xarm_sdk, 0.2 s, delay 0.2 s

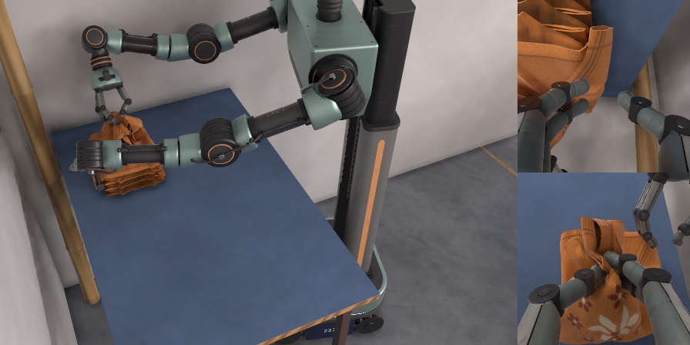R 648 -33 180, -19 64 -75, 96 29 0, 0, tips 0 -5 143, 12 7 149, -12 16 144. L 733 72 103, 18 -68 -71, 97 25 0, 29, tips 0 24 145, 12 -23 146, -12 -23 147. Base. Camera 437 1337 1201, -11 -72 -68, -99 15 0
right.set_servo_cartesian([647.9, -32.7, 180.1, -179.8, -41.8, 106.5])
right.set_gripper_position(0)
right.move_thumb(0.0, -4.7, 142.6)
right.move_index(11.5, 7.2, 149.1)
right.move_middle(-11.5, 16.3, 143.9)
left.set_servo_cartesian([732.8, 71.8, 103.4, 179.9, 44.5, 104.6])
left.set_gripper_position(197)
left.move_thumb(0.0, 23.6, 144.9)
left.move_index(11.5, -22.6, 146.1)
left.move_middle(-11.5, -22.9, 146.6)
base.move(0.0, 0.0, 0.0)

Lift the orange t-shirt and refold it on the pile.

right.set_servo_cartesian([647.8, -32.8, 180.3, -179.8, -41.8, 106.5])
right.move_thumb(0.0, 18.8, 127.7)
right.move_index(11.5, -23.7, 131.7)
right.move_middle(-11.5, 5.2, 139.4)
left.set_servo_cartesian([731.6, 62.1, 99.1, 179.9, 44.2, 109.8])
left.set_gripper_position(200)
left.move_thumb(0.0, 23.9, 145.0)
left.move_index(11.5, -22.9, 146.1)
left.move_middle(-11.5, -23.1, 146.5)
